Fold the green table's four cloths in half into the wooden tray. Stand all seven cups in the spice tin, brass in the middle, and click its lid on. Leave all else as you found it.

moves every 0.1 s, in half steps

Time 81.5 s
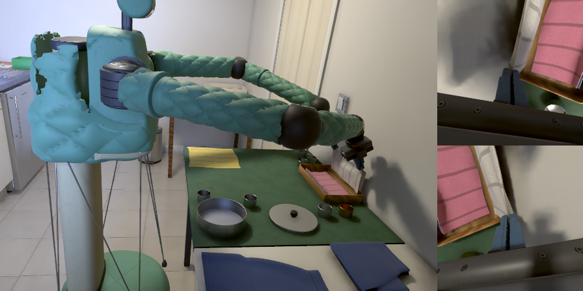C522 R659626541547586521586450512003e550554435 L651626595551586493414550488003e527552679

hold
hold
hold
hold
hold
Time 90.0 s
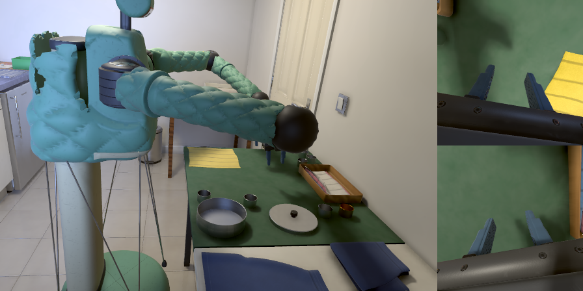C522 R572636559514598516598484513051e548554429 L565636613518598488402516486051e488551722

R419502545499498508500 L419504543499500510500e444506539
R419504545499500508500 L419504545499500510500e442506536
R419506545499500508500 L419506545501500508500e438506536
R417508545501500508500 L419508545501500508500e437506534
R417508545501500508500 L419508545499500508500e431510533
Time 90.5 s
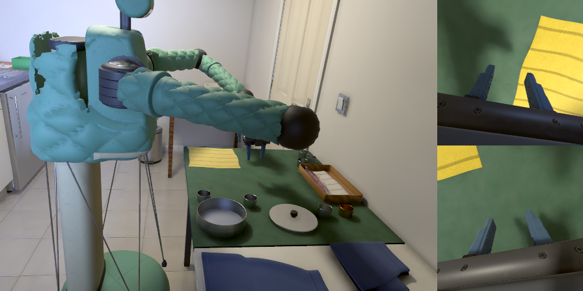C522 R552638572507599515599491514051e553557440 L545638625511599487401509486051e470551732

R417510545499500508500 L419510545499500508500e427506534
R417512545499500508500 L417512545499500508500
R419514545499500508500e519520565 L417512543499500506500
R417516543499500506500 L417516543499500506500
R418518541499500504500 L419518541501500506500
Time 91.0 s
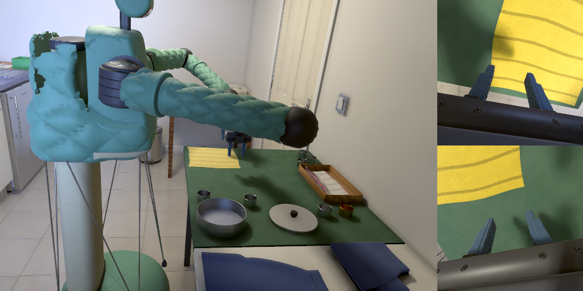C522 R531641584501599514599497514051e558562456 L524642637506599486401504486051e447553741

R420524539499500504500 L420524539
R426534536501500504500 L427534534499500504500
R431546533 L431546531499500504500
R451552521500500502500 L449552521
R468554512e500538532 L468552514
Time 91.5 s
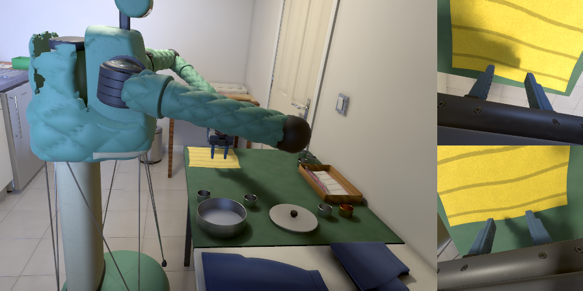C522 R513652593498599514599500513051e559573471 L506652646502599486401500486051e429557745

R485548504 L485546506e508510497
R494536501 L494536501e516502498
R498522498 L498520498e519506495
R498512498 L498512498e512506498
R496508497 L498508498
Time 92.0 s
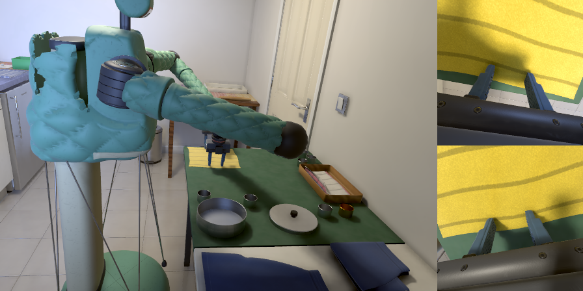C522 R511661594498599513599500514051e559578473 L505661647502599486401500486051e429559744

R498504500 L498504498
hold
hold
R498500498502500500492 L498504498500500500492
hold
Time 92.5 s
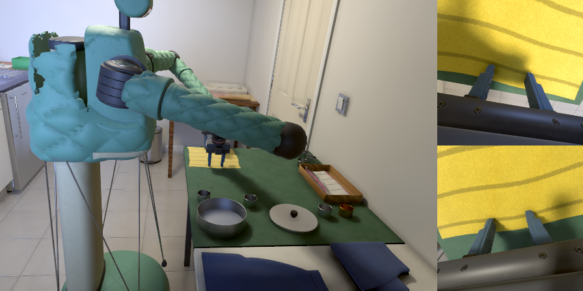C522 R511661594498599513599500514051e559578473 L505661647502599486401500486051e430559744

R498502498500500500500
hold
R498500500500500500496 L500504500500500500495
hold
hold
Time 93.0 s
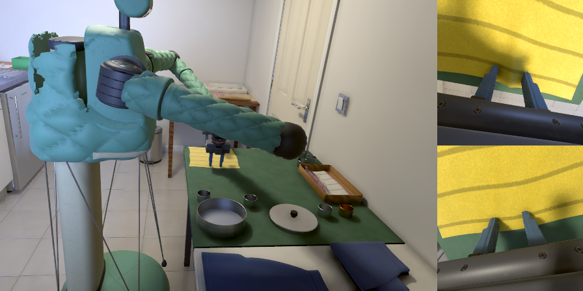C522 R511661594498599514599500513040e559579473 L505661647502599486401500486040e430559744

L498504498
hold
hold
R498498498 L498498498
hold
L498498498
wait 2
R498500498 L498500498
R498502498500500500493 L498502498500500500493
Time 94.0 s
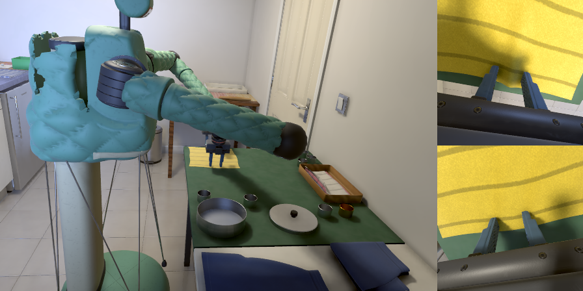C522 R511661594498599514599500513040e559579473 L505661647502599486401500486039e430559744

hold
R498502498500500500492
hold
R498502498500500500495 L498502498500500500494
hold
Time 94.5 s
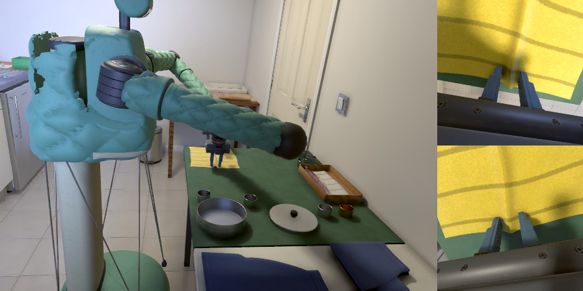C522 R511661594498599514599500513028e559579473 L505661647502599486401500486028e430559744

R498502498500500500494 L498502498500500500495
hold
R498502498500500500494 L498502498500500500493
hold
R498502498500500500494 L498502498500500500494
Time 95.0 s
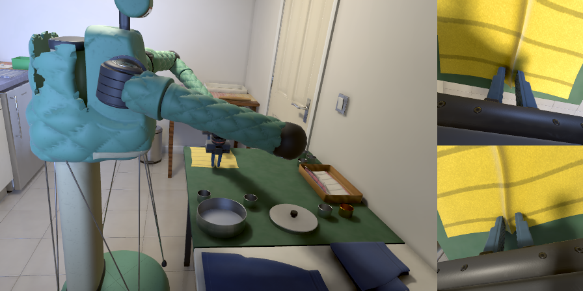C522 R511661594498599513599500513018e559579473 L505661647502599486401500486018e430559744

hold
R498502498500500500494 L498502500500500500493
R498502498500500500494 L498502498500500500493
hold
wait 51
R500492498 L498490498
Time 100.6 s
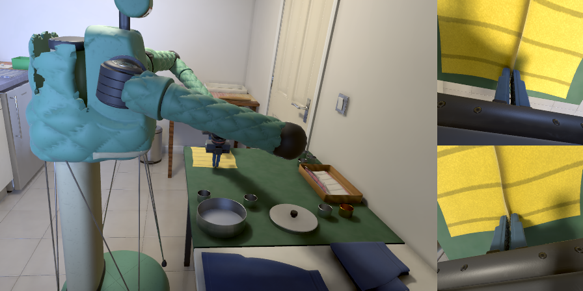C522 R511661594498599513599500514006e559579473 L505661647502599486401500486004e430559744

R500478498 L500478498
R503458496502500500495 L503460496500500500495
R505444495 L505444495
R513432492 L512430490
R520424489e506444485 L520422489
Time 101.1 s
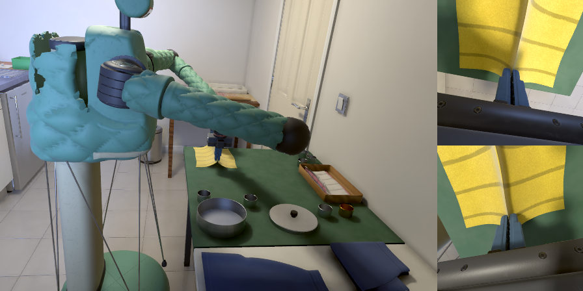C522 R513651593498599514599500513003e559573471 L506651646502599486401500486003e428557745

R531424484500500498500e503444480 L531424484500500498500
R541428482501500496500 L541430482501500496500
R548438476501500494500 L548438476501500494500
R554442473501500494500 L554442473501500494500e560480490
R558448472501500492500 L558448472501500492500e562480487
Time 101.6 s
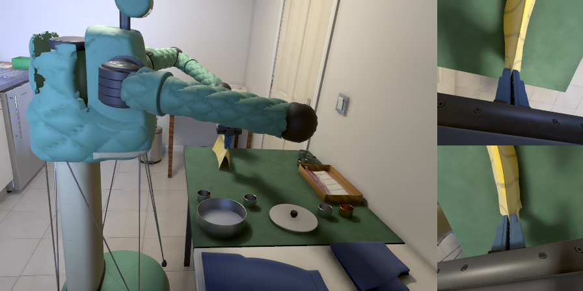C522 R524634588501599515599497513003e559559461 L517634641505599486401503486003e436552744

R561454470499500492500 L561452470503500492500e566478487
R561462468499500492500 L561460468501500492500
R565466467501500492500 L563466466501500492500
R566470461501500492500 L564472461501500492500
R567474457501500492500 L567474457501500490500
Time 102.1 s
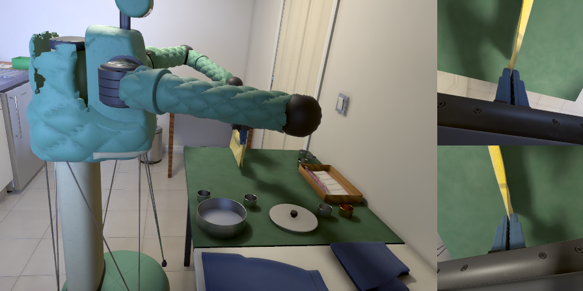C522 R541624580508599515599490513003e556551449 L534624633512599488401510487003e453548739

R563478454501500490500e482480453 L565476455501500490500e577486472
R563478454501500490500 L563478454501500492500
R563478452501500492500 L563478452501500492500
R563482452501500492500 L563480452501500492500
R564482450501500492500 L564482450501500490500
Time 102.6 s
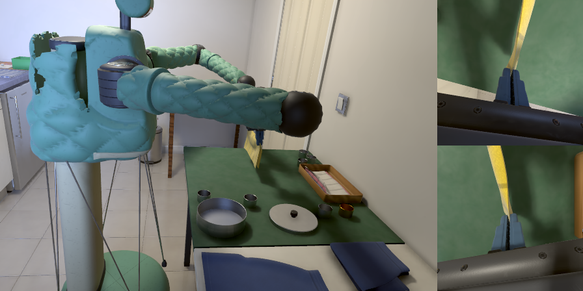C522 R556620570514598516598484513003e551547435 L549620623518598488402516487003e472545731

R563484452501500492500 L563484452501500490500e572492460
R565486453501500492500 L563486454501500492500e571492457
R565488455501500490500 L565486455501500492500e571494453
R567490455501500490500 L565488455501500490500e565500457
R569488457501500492500 L569486457501500490500e563500456
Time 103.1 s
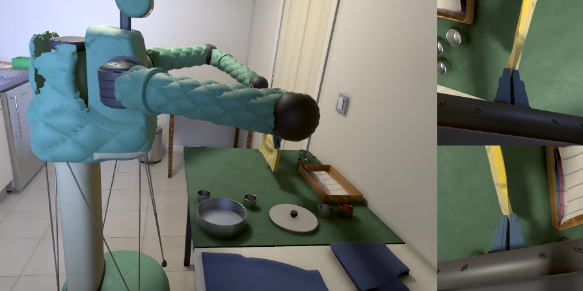C522 R573617558521596517596476513003e545546424 L567617611524596489404523487003e488542721

R568492461501500492500 L568492461501500492500e561500454
R571492466501500490500 L571494466501500492500
R573496470501500490500e495504491 L573496470501500490500
R577496472501500492500e500504500 L574496474501500490500
R578496475501500492500e502504502 L576496474501500490500
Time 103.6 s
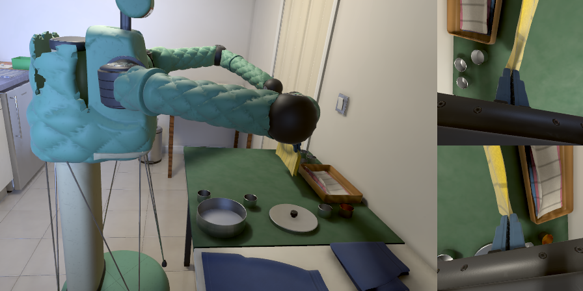C522 R594616548528594518594469513003e542545419 L587616601532594490406530487003e501541711

R576496474501500490500 L576498476501500490500
R576496476501500490500 L576496478501500490500
R576496478501500492500 L574496478501500492500
R575496480501502492500 L575496480501500492500
R577496483501502492500 L577496483501500492500
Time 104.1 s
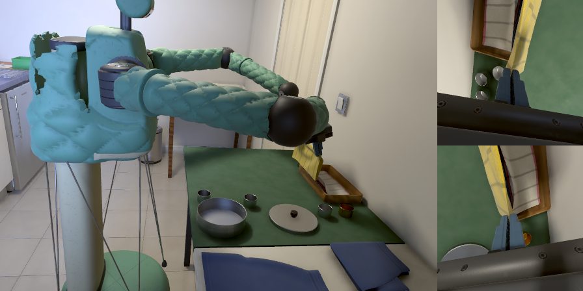C522 R615616542534592519592463513003e542547419 L608616595538592492408537488003e512543700

R575498484501500490500e516508527 L575496484501500490500e541508451
R579496487499500490500 L577496487501500490500
R578494491501500490500 L576494492501500490500
R577496495501500492500 L577496495499498490500
R579496499501500490500 L579496501499500490500
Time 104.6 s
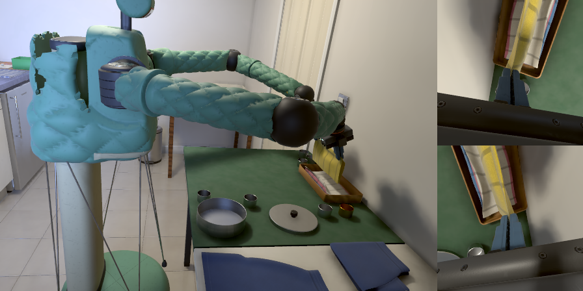C522 R636616539540589520589457512003e544548423 L628616592544589492411543488003e520544690

R578498503501500490500 L578498505501500490500
R576506509501500490500e529520553 L576506509501500490500e531520454
R569516510499500490500e530520557 L569518512501500490500
R555528512499500492500 L555530512501500492500
R535538507 L535538509
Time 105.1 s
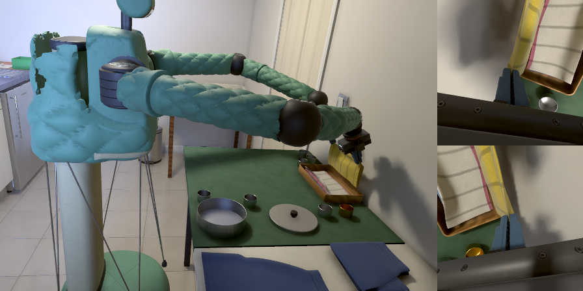C522 R655620540546586520586451512003e549551432 L648620593550586493414549488003e526548681

R518536504 L518536504
R504526503500500498500 L506526503
R498512502 L499512504
hold
hold
